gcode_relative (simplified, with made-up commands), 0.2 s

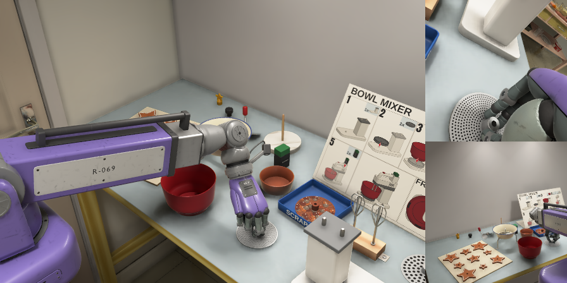R 519 -217 876, 0 0 -100, -42 -91 0, 9, tips 16 35 121, 24 61 122, 6 59 123, -8 30 73, -17 31 64. Base. Camera -107 -759 1683, 57 61 -56, 71 -71 -5

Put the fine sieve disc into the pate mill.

G91 G1 X6.0 Y6.4 Z19.4 A-0.5 B-1.9 C1.0 S0.0
M100 (ring) 0.2 -0.9 -2.9
M100 (little) 0.7 -0.2 -2.9
